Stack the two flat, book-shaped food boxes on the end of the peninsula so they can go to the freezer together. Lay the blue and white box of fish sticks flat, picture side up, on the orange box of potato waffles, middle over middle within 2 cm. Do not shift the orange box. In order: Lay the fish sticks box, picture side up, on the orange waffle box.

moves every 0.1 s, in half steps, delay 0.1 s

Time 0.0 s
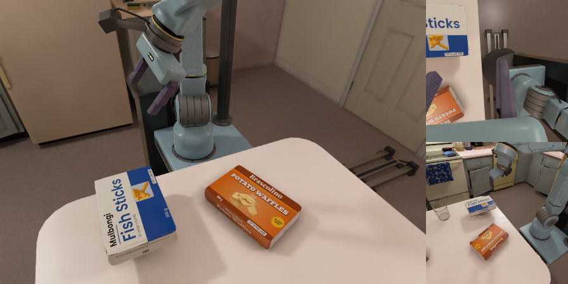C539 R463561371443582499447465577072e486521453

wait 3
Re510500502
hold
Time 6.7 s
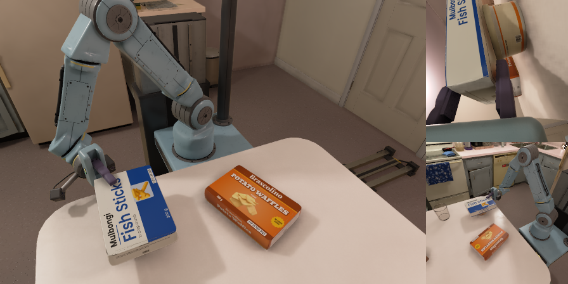C539 R450617349571513431491599509038e445540410

R500476500493500493500
R500466500
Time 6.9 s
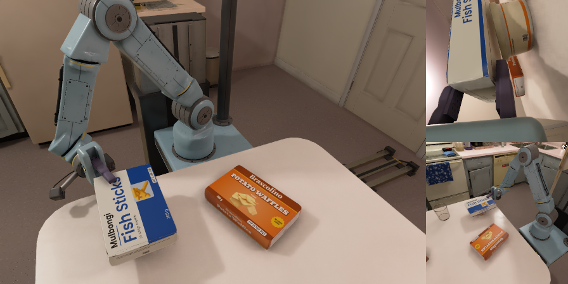C539 R450614349571509431494600507035e445539411

R500466502
R502480502498500498500
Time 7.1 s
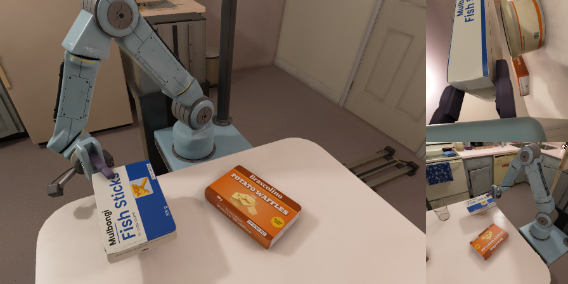C539 R450611350571509431494600506035e447537413

R500494500498500498495
hold
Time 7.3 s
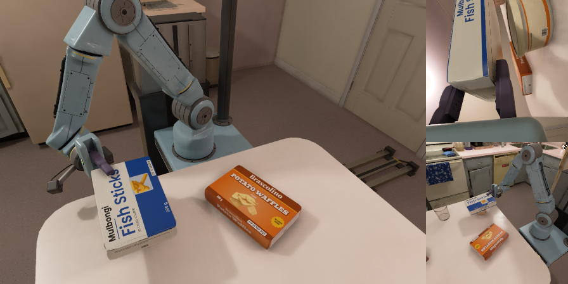C539 R450610350571509431494600506035e447537413

R500498500
R500498500496500497500
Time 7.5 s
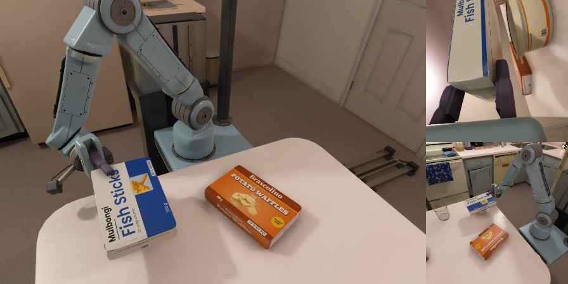C539 R450610350572509431494600506035e447537413

hold
hold
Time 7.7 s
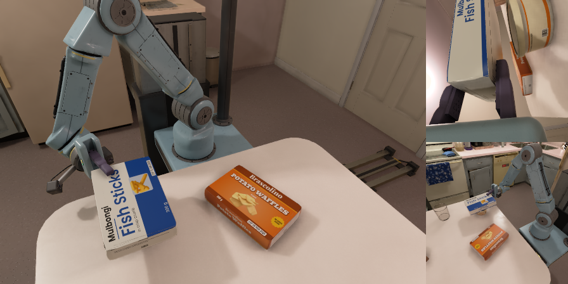C539 R450610349571508431495600506035e447537413

hold
R506488491498502498500
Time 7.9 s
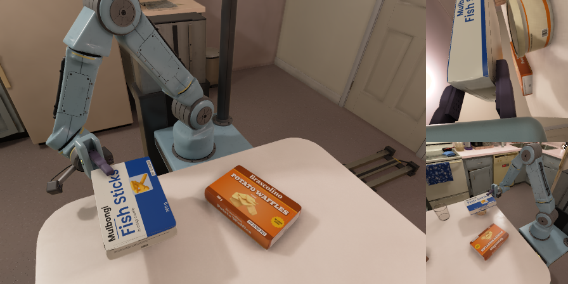C539 R450610350572508431494600506035e447537413

R511472480498506498500
R524452463498512500500
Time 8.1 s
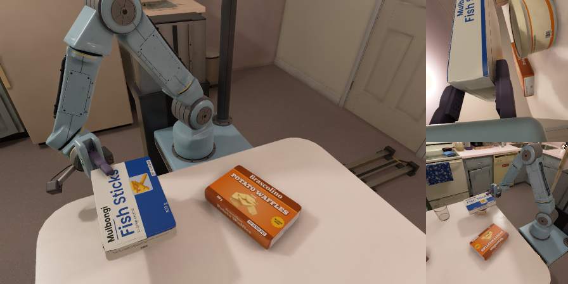C539 R451607347570508429495600506035e449536414

R536436449498518500500
R553428444498522498500
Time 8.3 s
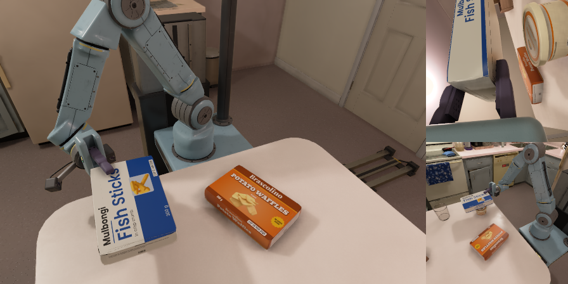C539 R455600342565508424495600506035e456532417

R563430449500526498500
R570438456500532498500
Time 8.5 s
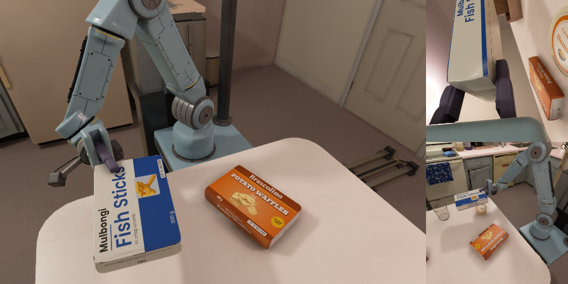C539 R461593336557508418496600507035e465528421

R576444465498536500500
R579456476498536500500
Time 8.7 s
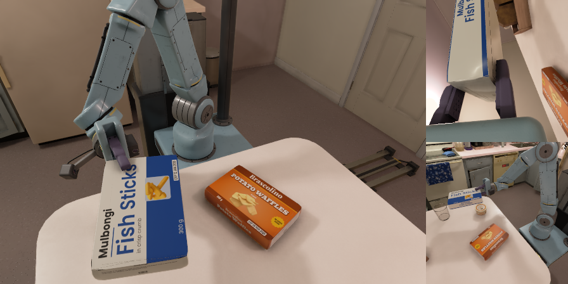C539 R469587331545508411497600508035e474525427

R579466484498536500500
R572478493498532500500
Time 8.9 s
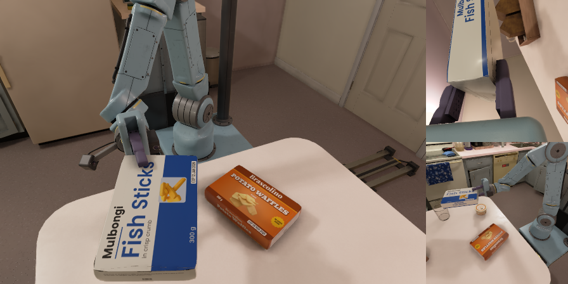C539 R478583329531508405499600508035e481523434

R562486502498528500500
R558492505498526500500
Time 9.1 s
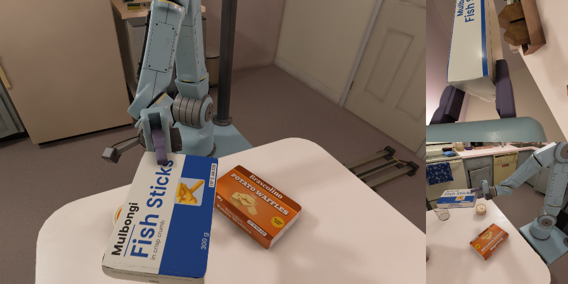C539 R485581329520508402500600508035e485522438

R556496507498524500500
R551500510498522498500
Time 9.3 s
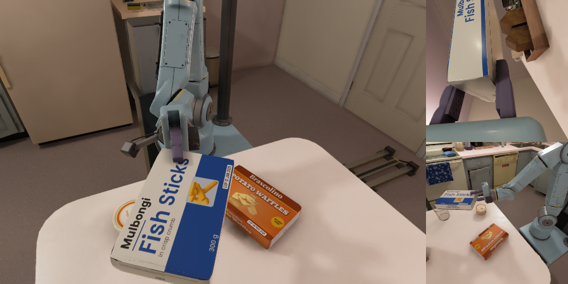C539 R491581330511508401501600509035e487522440

R547500511498522498500
R546502513498522500500
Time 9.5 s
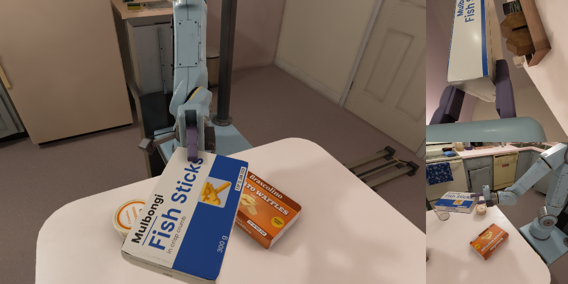C539 R496581331502509400503600509035e489522441

R546508515498520500500
R546510517498520500500
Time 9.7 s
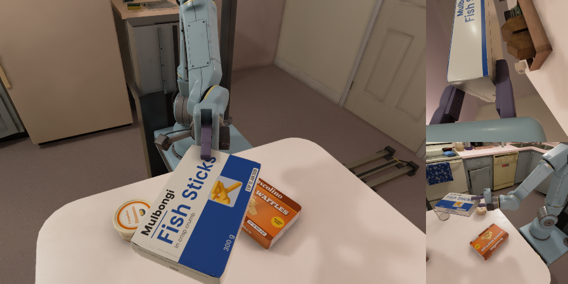C539 R501582333494509401503600508035e490522441

R548512520498522500500
R549516524498522500500
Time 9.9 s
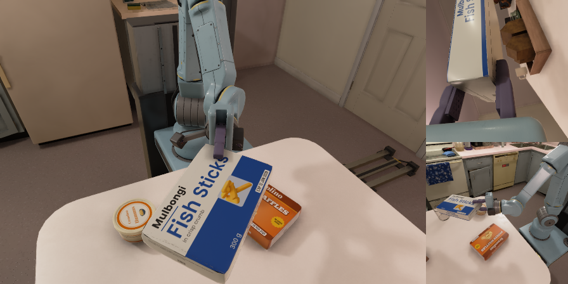C539 R507584335485509401504600508035e491522438

R548522528500524500500
R550526532500524500500
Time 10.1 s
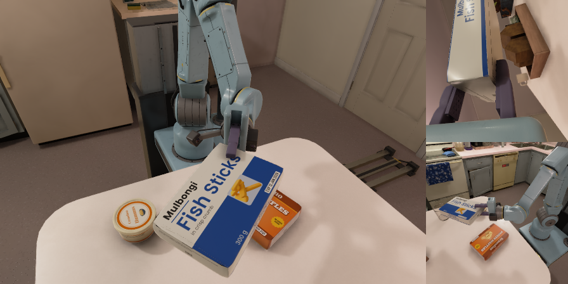C539 R512586338476509403505600508035e493523434

R556534541498526500500
R559542548498526500500
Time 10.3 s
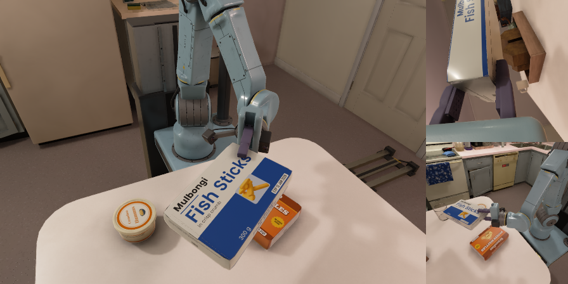C539 R518590342466510406506599508035e496524428

R560552556500526500500e559530422
R555560561498526500500
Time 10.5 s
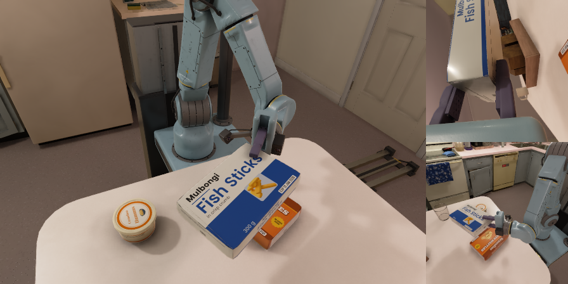C539 R525596349457510410507599508035e502527420

R549564562498522500500
R545564564498518500500
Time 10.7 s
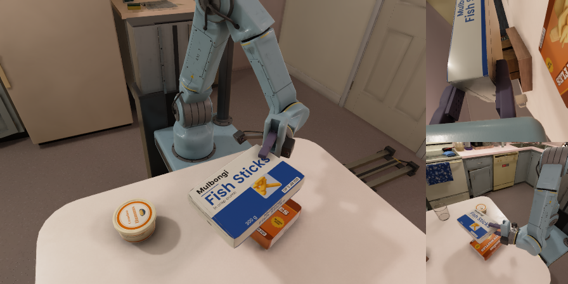C539 R530603356449510415508599508035e512531413

R530554553498514500500
R518544539498510500500
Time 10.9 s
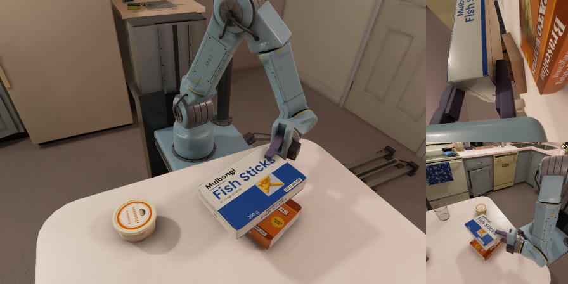C539 R534609362444511418508599507035e520535411

R510530526498506500500
R506516513
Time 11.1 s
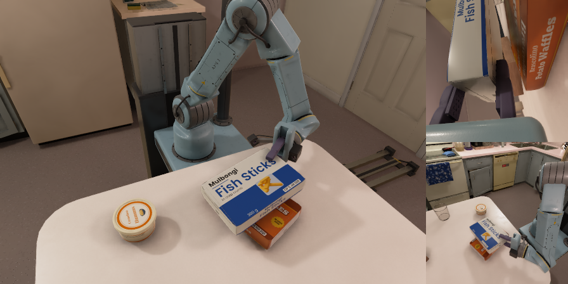C539 R536613365442511419509599507035e525537411

R503506505
hold
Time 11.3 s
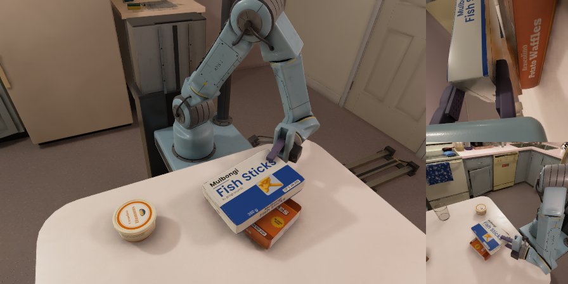C539 R536614366442511419509599507035e526538411

R500498500498502502500
hold
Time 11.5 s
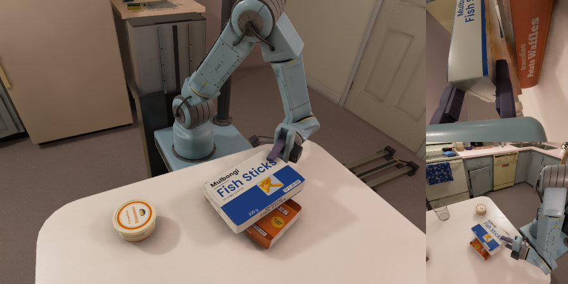C539 R536614366442511419509599507035e527538411

R500498500497500504500
hold
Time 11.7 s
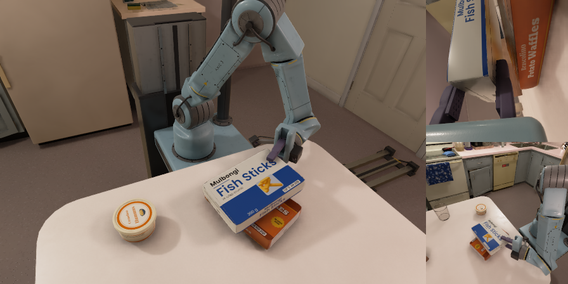C539 R536614366442510420508599507035e527538411

hold
R500502498
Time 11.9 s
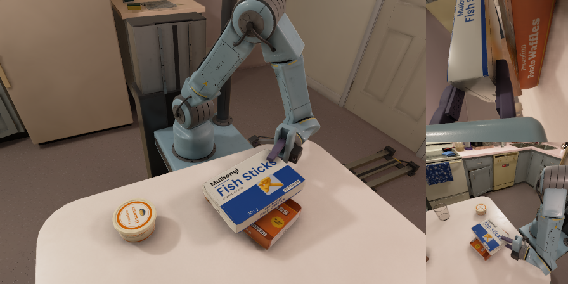C539 R536614366442510419508599507035e527538411

R500508498500500502500
R500510498
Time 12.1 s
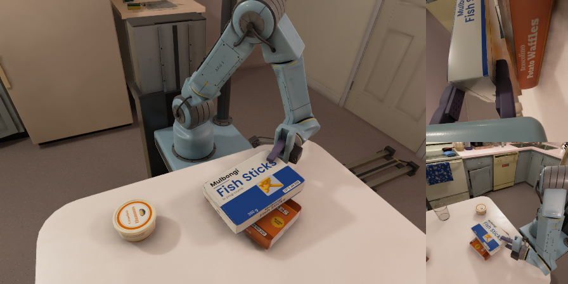C539 R536615366442510420508599507035e528538410

R500508500
R500506500500498502500
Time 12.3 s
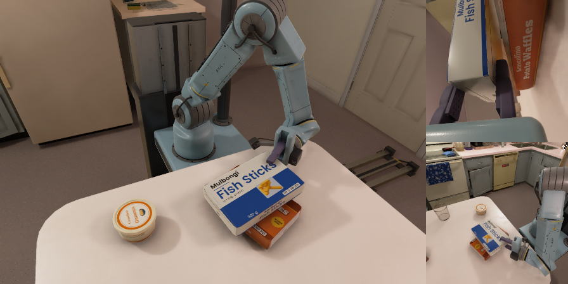C539 R536616366442510420507599507035e528539409

R500504500502498500519
R500504500504500499500
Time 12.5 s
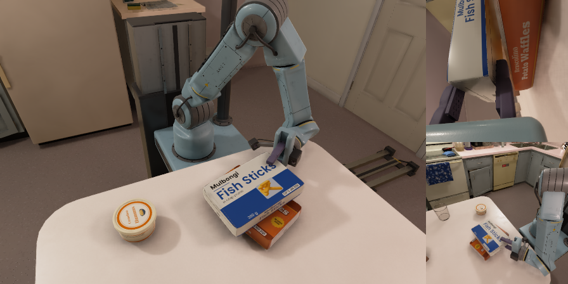C539 R536617366442510419507599508036e529539409

R500508500507500497536
R502512500509500495500
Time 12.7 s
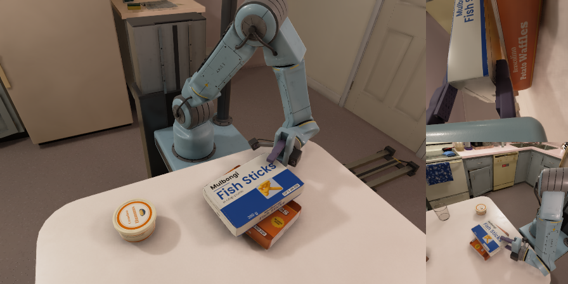C539 R536618366442513420508599510058e528539409

R502516500511498492500e482500485
R500520500516498490500
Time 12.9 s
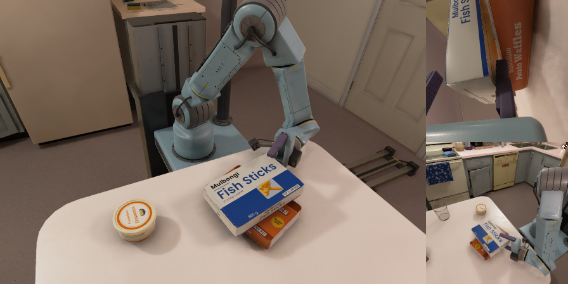C539 R537619366443518420511598514072e526539407

R500520502518500491500
R500516502513500492500
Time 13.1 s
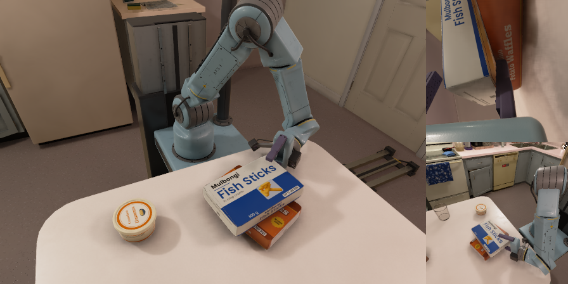C539 R537622366444525421514597520072e524539406

R502512502509500495500
R508506513
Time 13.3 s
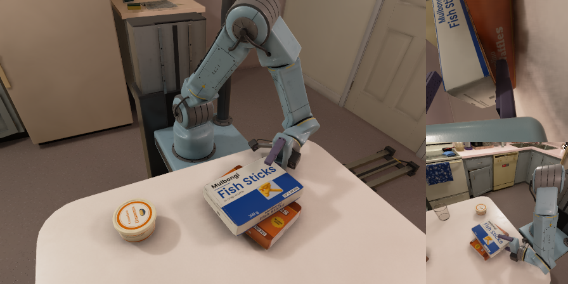C539 R537623366444529422516596524072e523539405

R518502527502500498500
R532494543505500497500
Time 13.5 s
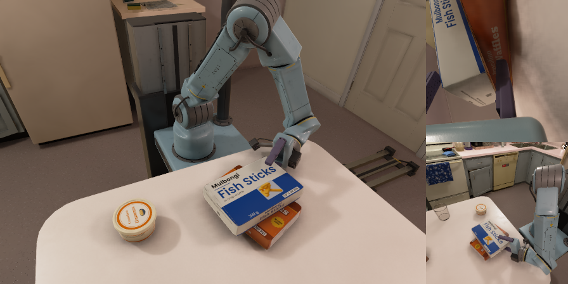C539 R539623369444530422517596524072e525539407

R540486557509500493500
R540468557516500488500
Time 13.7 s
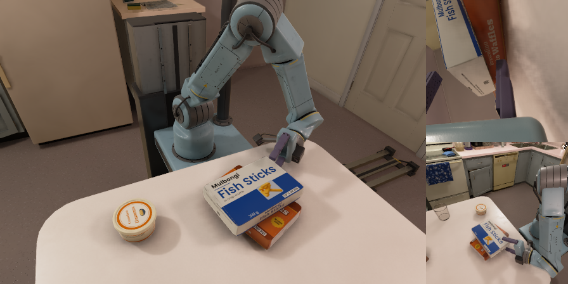C539 R543622375445533423519594527072e526537411

R533450546523500485500
R522434530520502487500e438462545
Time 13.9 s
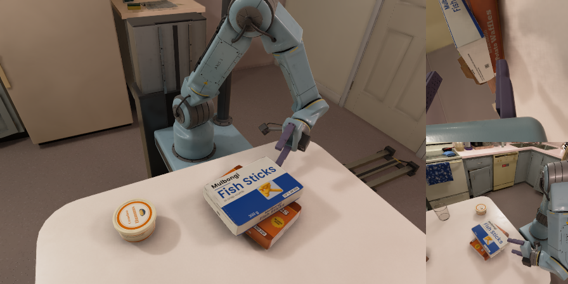C539 R547617380447543426525590535072e521533416

R513430518514502490500e443466544
R505442507507500495500e460476538
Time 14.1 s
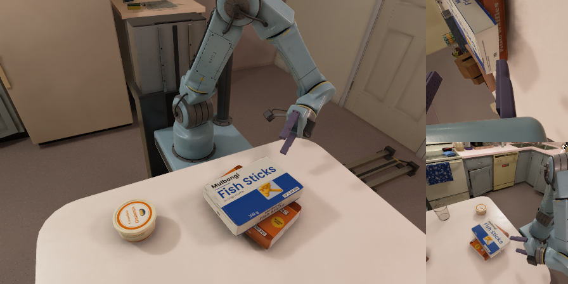C539 R549609383449549430528587540072e514529421

R504458503
R502480500
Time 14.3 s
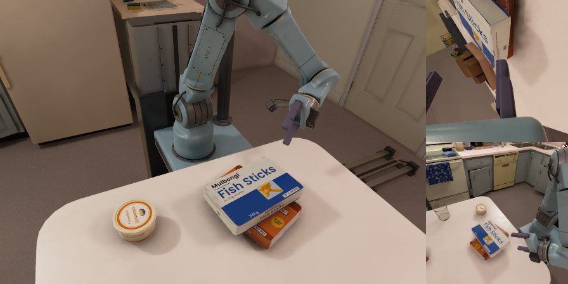C539 R549604383449550430529587541072e512528424

hold
hold
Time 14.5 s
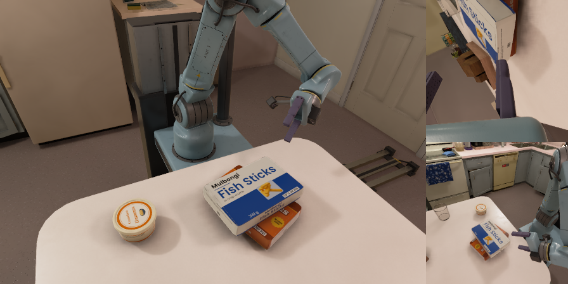C539 R549603383449550430529587541072e511527425

hold
hold
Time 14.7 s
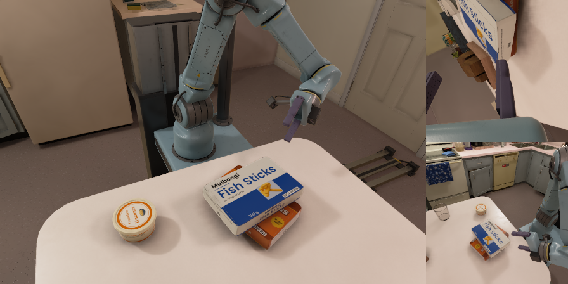C539 R549603383449550430529587541072e511527425

hold
hold
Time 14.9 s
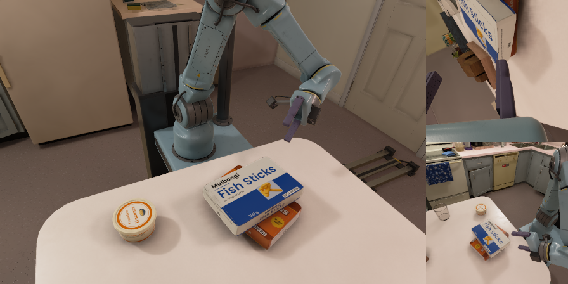C539 R549603383449550430529587541072e511527425

hold
hold
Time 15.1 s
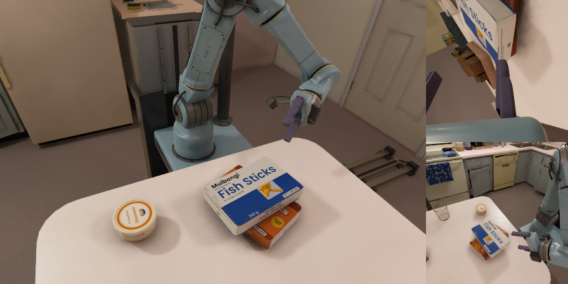C539 R549603383449550430529587541072e511527425

hold
hold
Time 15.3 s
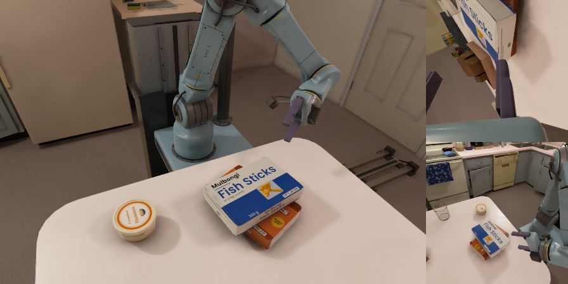C539 R549603383449550430529587541072e511527425

done
